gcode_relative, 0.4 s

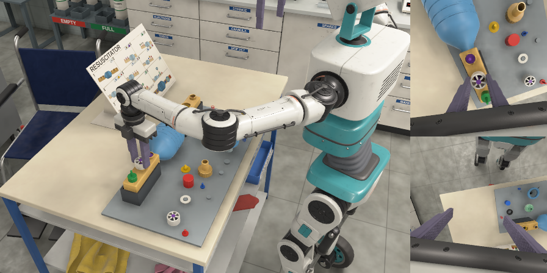R 426 -111 383, 0 0 -100, 0 100 0, 128. L 462 548 122, 0 0 -100, -100 -8 0, 38. Base. Camera -293 1119 984, 50 -59 -64, -77 -64 -1

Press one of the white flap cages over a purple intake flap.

T2 G91 G1 X0.1 Y0.2 Z-20.7 A0.0 B0.0 C0.0 S28.9
